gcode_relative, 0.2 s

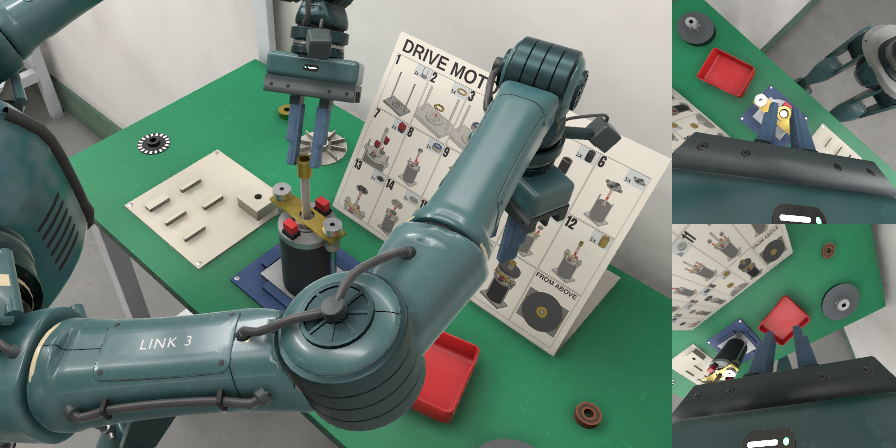R 559 -240 1046, -1 0 -100, 2 -100 0, 26. L 423 -23 1049, -36 -45 -82, -77 64 0, 18. Base. Camera 186 -603 1587, 30 62 -73, 90 -43 0

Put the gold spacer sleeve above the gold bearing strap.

T2 G91 G1 X-0.1 Y0.0 Z-3.1 A0.0 B0.0 C0.0 S0.0
